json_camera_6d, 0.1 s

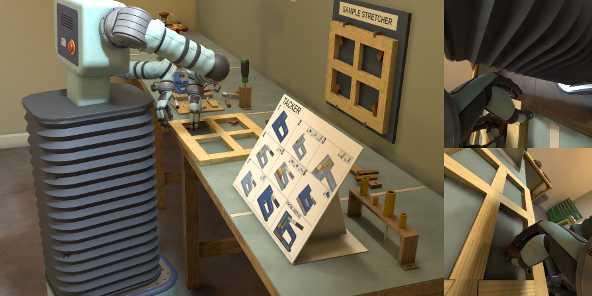R -96 -78 1997, -3 93 37, -15 37 -92, 17, tips 13 23 104, 18 53 105, 3 51 105. L -201 -95 2041, 32 90 30, 32 -40 86, 38, tips 13 -14 105, 18 -64 105, 3 -65 105. Base. Camera 693, 0 -93 -37
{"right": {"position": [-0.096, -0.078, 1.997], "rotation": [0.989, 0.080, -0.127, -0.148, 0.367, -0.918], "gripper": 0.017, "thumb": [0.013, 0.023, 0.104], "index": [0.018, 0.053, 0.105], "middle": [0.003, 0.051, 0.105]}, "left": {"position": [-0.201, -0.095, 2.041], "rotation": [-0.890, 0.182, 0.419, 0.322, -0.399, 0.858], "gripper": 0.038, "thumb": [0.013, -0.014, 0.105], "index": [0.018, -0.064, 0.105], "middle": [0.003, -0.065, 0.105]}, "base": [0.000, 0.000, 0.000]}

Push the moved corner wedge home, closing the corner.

{"right": {"position": [-0.098, -0.078, 1.996], "rotation": [0.989, 0.080, -0.127, -0.147, 0.368, -0.918], "gripper": 0.002, "thumb": [0.014, 0.039, 0.099], "index": [0.017, 0.043, 0.101], "middle": [0.003, 0.046, 0.103]}, "left": {"position": [-0.201, -0.095, 2.041], "rotation": [-0.890, 0.182, 0.419, 0.322, -0.399, 0.858], "gripper": 0.038, "thumb": [0.013, -0.014, 0.105], "index": [0.018, -0.064, 0.105], "middle": [0.003, -0.064, 0.105]}, "base": [0.000, 0.000, 0.000]}
